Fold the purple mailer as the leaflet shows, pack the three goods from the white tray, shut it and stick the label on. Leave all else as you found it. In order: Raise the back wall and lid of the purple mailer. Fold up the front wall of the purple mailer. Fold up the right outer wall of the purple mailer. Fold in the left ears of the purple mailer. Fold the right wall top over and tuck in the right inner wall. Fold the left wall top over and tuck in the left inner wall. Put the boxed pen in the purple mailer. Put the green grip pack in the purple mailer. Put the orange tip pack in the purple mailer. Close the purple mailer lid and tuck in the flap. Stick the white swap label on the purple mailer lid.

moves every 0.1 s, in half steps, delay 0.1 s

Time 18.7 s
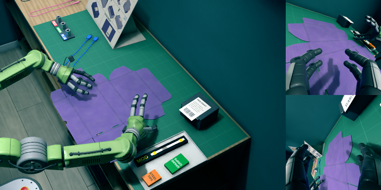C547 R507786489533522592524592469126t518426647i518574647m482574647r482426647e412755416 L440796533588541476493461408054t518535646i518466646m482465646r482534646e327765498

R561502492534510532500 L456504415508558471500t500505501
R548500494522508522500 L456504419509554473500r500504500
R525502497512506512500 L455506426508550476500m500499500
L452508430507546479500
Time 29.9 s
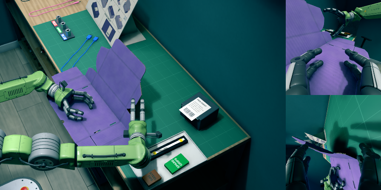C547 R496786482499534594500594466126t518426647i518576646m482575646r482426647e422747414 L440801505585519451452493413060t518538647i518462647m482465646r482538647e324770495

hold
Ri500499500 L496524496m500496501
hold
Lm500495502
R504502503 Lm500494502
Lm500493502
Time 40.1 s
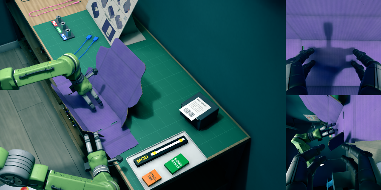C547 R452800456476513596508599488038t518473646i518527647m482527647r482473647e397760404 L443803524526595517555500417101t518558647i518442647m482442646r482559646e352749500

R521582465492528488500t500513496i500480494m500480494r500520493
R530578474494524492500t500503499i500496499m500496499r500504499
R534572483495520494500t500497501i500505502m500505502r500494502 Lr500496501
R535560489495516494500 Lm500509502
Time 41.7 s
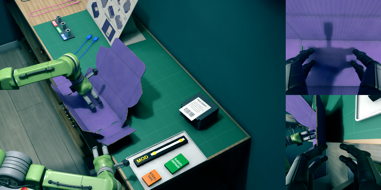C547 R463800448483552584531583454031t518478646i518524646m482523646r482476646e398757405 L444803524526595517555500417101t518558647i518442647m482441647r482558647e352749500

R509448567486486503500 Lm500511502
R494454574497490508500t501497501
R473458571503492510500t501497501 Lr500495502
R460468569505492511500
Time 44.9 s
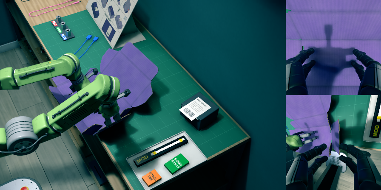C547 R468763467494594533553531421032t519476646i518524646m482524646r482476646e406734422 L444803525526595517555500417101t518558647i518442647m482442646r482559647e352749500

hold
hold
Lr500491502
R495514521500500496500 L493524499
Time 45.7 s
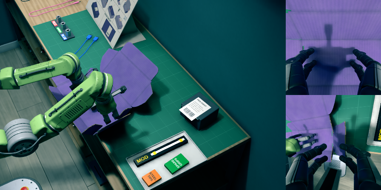C547 R466770476502594533555527421032t519476646i518524646m482524646r482476646e402741424 L443803526525595516556499417101t518558647i518442647m482448648r482553648e352749500

R461562584498502474500 L514444600481490476500m500493499r500507499
R463564583498502474500 L515448602479486475500m500490499
R465564582499502476500 L518450600475484472500m500491499r500505499
R466562577502502477500 L520456595470484466500m500495499
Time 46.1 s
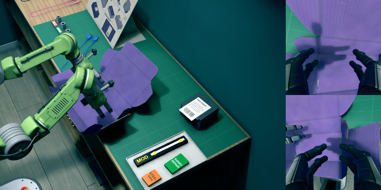C547 R458784495520593530558514419032t519476646i518524646m482524646r482476646e391754428 L447792547540591505561477424101t518559647i518442647m482446648r482556647e354745511

R468556571500502478500 L520462590464482460500
R472552565501502479500 L517472585458482456500
R474546560500500482500 L517480576453482454500
R477540549501500484500 L518490567450482453500
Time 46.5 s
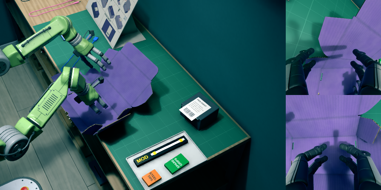C547 R454794508532590529558506419032t519476646i518524646m482524646r482476646e388758430 L452785563561579491559447439101t518558647i518442647m482442647r482558647e354744520

R482532540501502488500 L517498561449484456500
R488528526501502493500 L514504556454486460500
R495526512500500496500 L511506550458488465500
R498526501 L510506542463490471500
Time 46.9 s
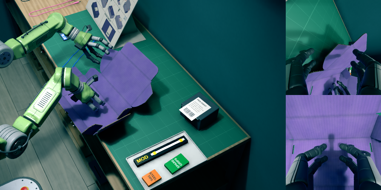C547 R450802517540587529557500418032t519476646i518524646m482524646r482476646e386760433 L456783578584548475541413473101t518558647i518442647m482442647r482558647e355744535

R498528496 L510506533471492478500
R499532494r500499501 L507506523482494486500
R499532494 L505506511492496493500
Rm500499502
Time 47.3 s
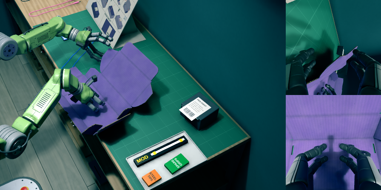C547 R450803517542586529558500418032t519476646i518524646m482525645r482477645e386760433 L458783584591532472530405490101t518558647i518442647m482442647r482558647e357743542

Rr500498502
hold
hold
Rr500498502
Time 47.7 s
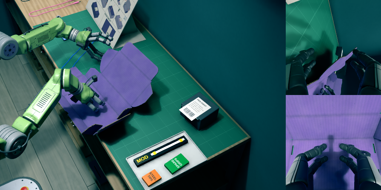C547 R450803517542586529558500418032t519476646i518524646m482524646r482477646e386760434 L458784584591530472529405491101t518558647i518442647m482442647r482558647e357743542

Rm500499503r500497503 L504502500
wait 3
Lm500499500r500501500
Rr500496502 Lt500507499i500493499m500493499r500508499
Lt500522494i500478494m500478495r500522495
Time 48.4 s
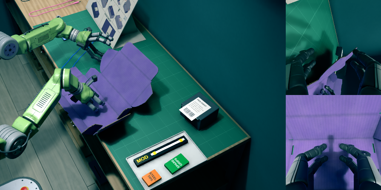C547 R450803517541586529558500418032t519476646i518524646m482524647r482477647e386760434 L458784584591530472529405491101t518559647i518442647m482442647r482558647e357743542

Lt500534486i500465487m500465487r500535487
Lt500531484i500465483m500465483r500535483
Lt500520486i500477486m500477486
Rm500500502r500495502
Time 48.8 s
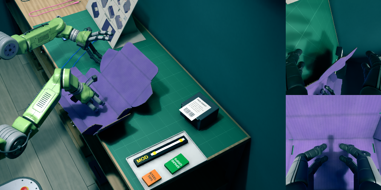C547 R450803517541586529558500418032t519476646i518524646m482524647r482477647e386760434 L458784584591530472529405491126t518592635i518408636m482409636r482592636e357743542

Li500496497m500496497
hold
L505500497r500501499
L519500480
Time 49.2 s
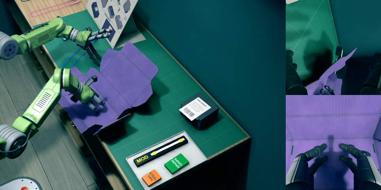C547 R450803517541586529558500418032t519476646i518524646m482524647r482477647e386760434 L458784584591530472529405491126t518601627i518399630m482399630r482601629e357743542

Rr500495502 L536500460i500498499
L548500447i500499499
Rr500494502 L550498448
Rm500501502 L549498447
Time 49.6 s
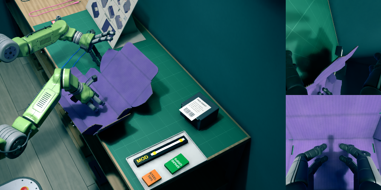C547 R450803517542586529558500418032t519476646i518524646m482524647r482477647e386760434 L465783576591531472529405491126t518601627i518397628m482399629r482601629e360745537

L542492450
L512466456
R498534496 L482438464i500499500
L474436470
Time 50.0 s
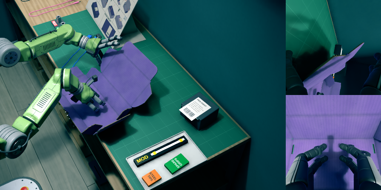C547 R451803517542586529558499418032t519476646i518524646m482525647r482477647e386760434 L470779568591531472530405491126t518601627i518398629m482399629r482601629e358746530

Rm500500501 L480444478m500498499
Rm500499501r500493502 L482450482
L480454481i500501500
Rm500498501r500492502e496506493 L476456478e476506478
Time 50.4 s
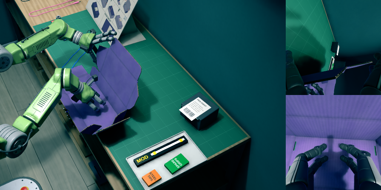C547 R451802518542586529558499418032t519476646i518524646m482526647r482477647e386760434 L464770563591531473529405490126t518601627i518397629m482394625r482601629e352746525

Rm500497501 L476460474m500505504
L484474481m500506505
Lm500505504
Rm500497500 Lm500501501
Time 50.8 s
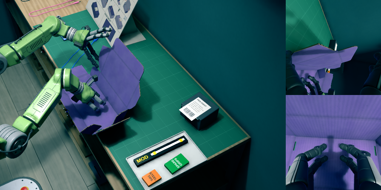C547 R451802517542586529558499418032t519476646i518524646m482525647r482476647e386760434 L460763560591531473529405490126t518601627i518398629m482397628r482601629e349747522

L503502501m500499500
L513514509
L526526516
Rm500496501r500492502 L530536521
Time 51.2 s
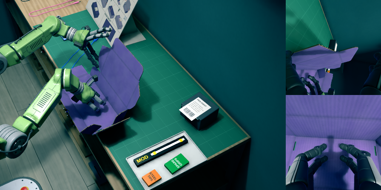C547 R451803518542586530558500418032t519476646i518524646m482525647r482476646e386760434 L461764560591531472529405491126t518601627i518398629m482397629r482601629e350747523

L522536522
L490522543
L457504566m500500499
Rr500493502 L438494582
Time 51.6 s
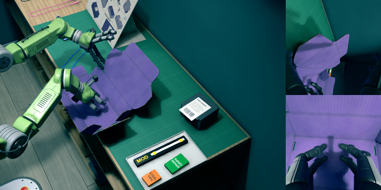C547 R451803517542586530558500418032t519476646i518524646m482524647r482475646e386760434 L464770568591530472529405491126t518601627i518398629m482397629r482601629e353746530

Rm500496500 L434496575504502498500
Re497516495 L434508533522514487500e489492523
L433524486543526474500
Rr500493502 L432534458556534468500
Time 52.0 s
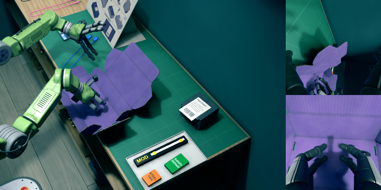C547 R451803517542586529558499418032t519476646i518524646m482525647r482476646e386761434 L450771578591528469522405480126t518601627i518398629m482398629r482601629e348745534

L430536454561536465500
L430540457560538464500
Rm500495500 L427546460560540464500
L429546464561540465500
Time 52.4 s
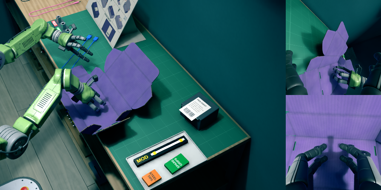C547 R451803517542586530558500419032t519476646i518524646m482525646r482476646e386761434 L437777570589522460495417444126t518601627i518398629m482398629r482601629e343752531

Rr500494502 L429548468559538466500
L432548471556536468500
Rm500494500 L433548477553534472500
L437546480549532473500
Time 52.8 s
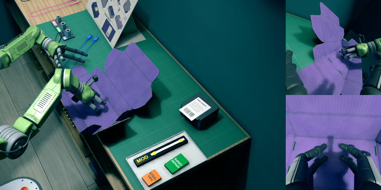C547 R451803517542586530558500418032t519476646i518524646m482525646r482476646e386761434 L421788563581522445458456421126t518601627i518398629m482398629r482601629e338757530

L439544481542528477500
L445542483538524481500
L450538485530520485500
L459532489525516488500
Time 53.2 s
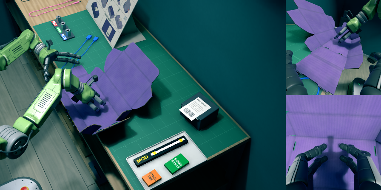C547 R451803517542586529558499418032t519476646i518524646m482525647r482476646e386761434 L410796560575526439441485421126t518601627i518398629m482398629r482601629e335759529

Rm500493500 L468526489518514491500
L481514494
Rr500494502
Rr500494502
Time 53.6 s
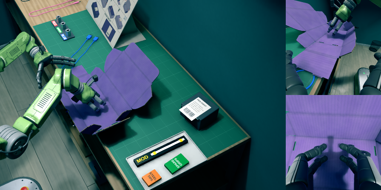C547 R451803517542586529558499418032t519476646i518524646m482525647r482476646e386761434 L403801558571529436433500425126t518601627i518398629m482398629r482601629e333761529

Rr500494503 L502500499500500500500
hold
hold
R498534496500510504500m500492500 L534508506517510516500
R503534501500518504500 L564516508530518530500
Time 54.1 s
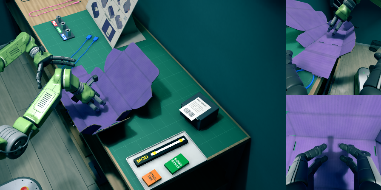C547 R451802517543586529556500417032t519476646i518524646m482525647r482476647e386761434 L404802558569534436432500427126t518601627i518398629m482398629r482601629e335760529

R503534501 L571512499532514533500
R500534500499506503500m500492499 L556508486526506525500
Rr500494502 L554506491515504517500
L562504507506506508500
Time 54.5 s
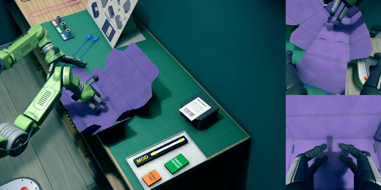C547 R452802518544586526552500414032t519476646i518524646m482525647r482476647e387760436 L416804557556557439426500432126t518601627i518398629m482398629r482601629e343758530

Rm500491499 L568502520501508502500
R500534500 L564502522500510500500
Rr500494502 L551502504500512500500
Rm500491499 L533502477503514501500
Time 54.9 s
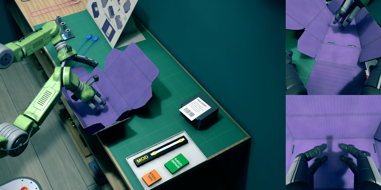C547 R452802518544586526552499414032t519476646i518524646m482525647r482476647e387760436 L427804560551557435422499438126t518601627i518398629m482398629r482601629e351752538

Re498506496 L501504457503506501500e489530465
L472502447502496499500
Rm500490499 L450504444500486500500
R499534498 L448508445497482504500
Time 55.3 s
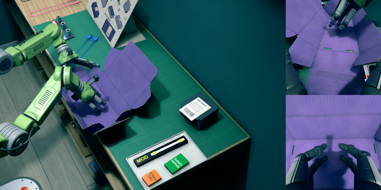C547 R452803518544586526551500414032t519476646i518524646m482525646r482476646e387760436 L427803552551558436421502439126t518601627i518394625m482398629r482601629e351755534

L473514449496484504500i500505504
L506514462496492504500i500505504
L533514481
L546506504495504503500i500502502
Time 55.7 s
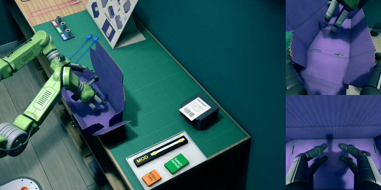C547 R452803518544586526551500414032t519476646i518524646m482524647r482476646e387760436 L424804544556558441427501431126t518601627i518399629m482398629r482601629e342762521

L553508512496510502500i500501501
L554510511500514500500
L543506501502518499500
L529504490500520500500i500501500
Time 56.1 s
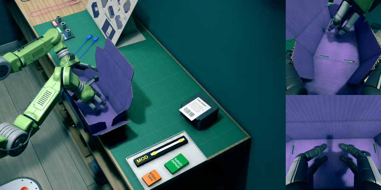C547 R452803518544586526551500414032t519476646i518524646m482524646r482476646e387760436 L433804546550557435421500439126t518601627i518399629m482398629r482601629e352757529

L520502486501522502500
L517502485500520500500m500503502r500497502
L510498488494512496500i500498499m500510506r500490506
L504494489485504492500t500499501i500501501m500501501r500499501
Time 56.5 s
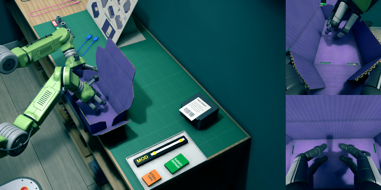C547 R452803518544586526551500414032t519476646i518524646m482524646r482476646e387760436 L435804543542555428414500450126t518601627i518401631m482402632r482597632e358753533

L498494492481500489500t500495503i500509506m500504503r500496503
L497492495481498489500t500494504i500512508m500504503r500496503
Rm500490499 L498492496479498490500i500508505
L497492495480498492500t501495504m500505503r500495503
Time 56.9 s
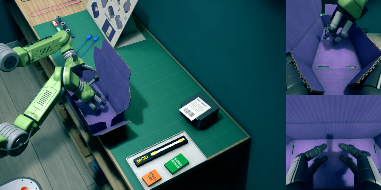C547 R452803518544586526551500414032t519476646i518524646m482524646r482476646e387760436 L434802541546542421414500450126t518597630i518409636m482407635r482593635e358753535

Rr500495502 L496494496488500495500t501495504i500503501m500505502r500494503
L493498495m500504502
L493498495t500495504i500505502m500505502r500493503
L492498497i500505503
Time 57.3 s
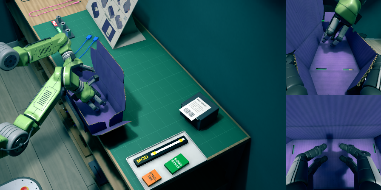C547 R452803518544586526551500414032t519476646i518524646m482524646r482476646e387760436 L433801540547536419413500450126t519593633i518410636m482412637r482588637e357753536

L496500500500498500500t500496503i500506503
Li500506503m500502501
Rr500495503 L502500499t500497502i500505503m500502501r500498501
hold
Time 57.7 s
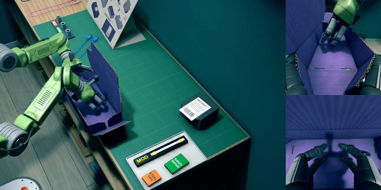C547 R452803518544586526551500414032t519476646i518524646m482524646r482476646e387760436 L432801540547536419414500450126t518590635i518414638m482415639r482584639e356753535

Lt500498502i500503502m500504502
Lt500497502i500505503m500502501
R499532498 Lt500498502i500503502m500504502r500498501
R498514496 Li500503502m500504502
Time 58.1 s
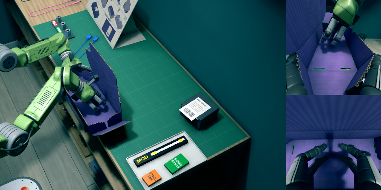C547 R452803518544586526552500414032t519476646i518524646m482524647r482476647e387760436 L432800540547536419414500450126t518590636i518415639m482418640r482583640e356753535

R496490496 Li500502501r500497502
R492466493m500495499 Lt501497502i500503502m500503502r500496503
R493444490m500505500 Lr500494503
R508434467504504503500m500508501r500503498 Lt500497502i500503502m500503502r500494503
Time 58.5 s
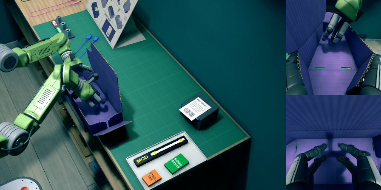C547 R451797517543586526551500414032t519476646i518524646m482517646r482471649e386759435 L433801540547536419414500450126t519589637i518416640m482419641r482582641e355754535

R530436438505506506500 Lm500504502r500494503
R546440417507508510500r500504498 Lt500497502i500505502m500507503r500492503
R553440409510508511500m500502500 Lt500498501i500503502m500503502r500496502
R554442406512510514500e519490471 Lt500499500i500501501m500501500r500499500e501496502
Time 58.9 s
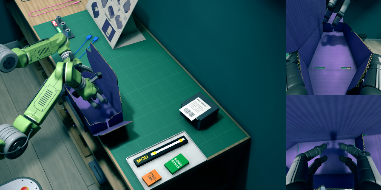C547 R457786505540587528548506412032t519476646i518524646m482523647r482475647e387757431 L432801540547536419414500449126t519587638i518417640m482420642r482581641e355754534

R556444405513510513500 L499500498t500501500m500498499r500501500
R556448405514512515500 Lt500501500i500500499m500497498r500502499
R556454405518512518500 Lt500501500m500496498r500502499
R555462408522510522500 Li500500501m500496498r500503498
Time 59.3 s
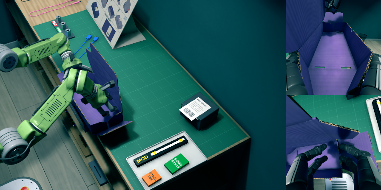C547 R470774485532588536538522410032t519476646i518524646m482524646r482476647e392753423 L432801540547536419414500449126t519588637i518416639m482417640r482583640e355753535

R555472413527506523500 Li500499500r500503498
R553490422526498521500 Li500499500
R550508431523488515500 Li500501500m500498499r500502499
R549524436518484509500 Lm500499499
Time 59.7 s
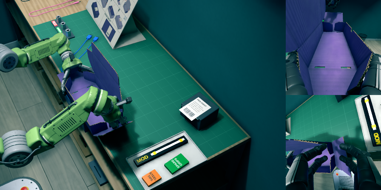C547 R479771471521584549534541415032t519476646i518524646m482524646r482476647e398750418 L432801540547536420414500449126t519589637i518414639m482414639r482586639e355753535

R549536440512484505500 Li500500501
R543542447506486504500 Li500501501m500499500
R538540455503488501500
R529534463502492499500
